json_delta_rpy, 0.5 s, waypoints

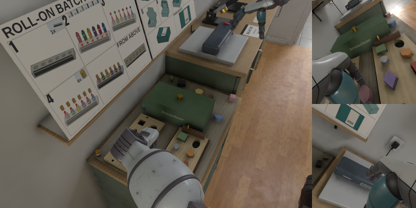R 632 -346 283, 4 0 -100, 100 -2 4, 119, tips 21 -14 152, 30 130 154, 6 130 155. L 677 345 42, 1 -4 -100, -41 91 -4, 23, tips 21 -27 153, 22 -86 154, 9 -54 80. Camera 357 695 783, 45 -55 -70, -79 -62 -2

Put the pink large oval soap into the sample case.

{"right": {"position": {"x": -0.3, "y": 0.1, "z": 0.5}, "thumb": {"thumb_x": -0.1, "thumb_y": 0.1, "thumb_z": 0.0}, "index": {"index_x": 0.0, "index_y": -0.1, "index_z": 0.0}, "middle": {"middle_x": -0.1, "middle_y": -0.1, "middle_z": 0.0}}, "left": {"position": {"x": 0.6, "y": -0.5, "z": -0.5}, "rotation": {"roll": -0.3, "pitch": -0.1, "yaw": 22.3}, "grip": 0.07, "thumb": {"thumb_x": 0.5, "thumb_y": -9.9, "thumb_z": -1.4}, "index": {"index_x": 0.9, "index_y": 8.4, "index_z": -1.5}, "middle": {"middle_x": 0.0, "middle_y": -0.5, "middle_z": -1.0}}}
